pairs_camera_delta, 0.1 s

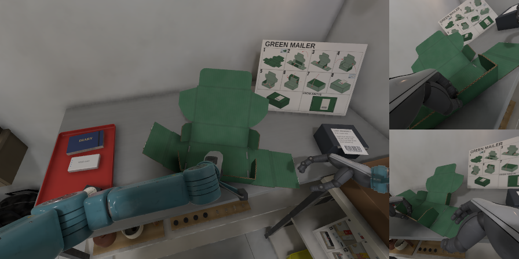R 332 140 537, -78 50 38, -6 -66 74, 49, tips 15 14 125, 21 79 125, 4 79 125. L 70 145 591, 14 60 78, -12 80 -59, 0, tips 15 -37 124, 21 -48 123, 8 -50 124. Base. Head 0 48. Camera 1409, 0 -67 -74

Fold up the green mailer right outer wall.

R: position x=+5 y=+22 z=-8 rotation rx=+0.0 ry=-0.1 rz=+0.0 grip=+1 thumb thumb_x=+0 thumb_y=+0 thumb_z=+0 index index_x=+0 index_y=+1 index_z=+0 middle middle_x=+0 middle_y=+0 middle_z=+0 | L: position x=-1 y=+7 z=+1 rotation rx=+7.1 ry=-1.3 rz=-2.1 thumb thumb_x=+4 thumb_y=-32 thumb_z=-16 index index_x=-1 index_y=+15 index_z=-8 middle middle_x=-3 middle_y=+10 middle_z=-6 | base forward=+0 left=+0 turn_left=+0.0
